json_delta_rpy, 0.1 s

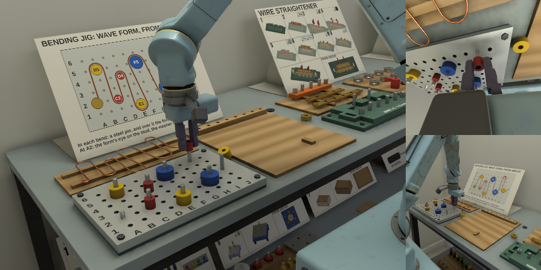R 477 214 63, -1 0 -100, 3 -100 0, 17. Camera -156 589 368, 78 -51 -37, -57 -82 -6

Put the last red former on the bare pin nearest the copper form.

{"arm": {"position": {"x": -0.3, "y": -0.9, "z": -6.8}, "grip": 0.00}}
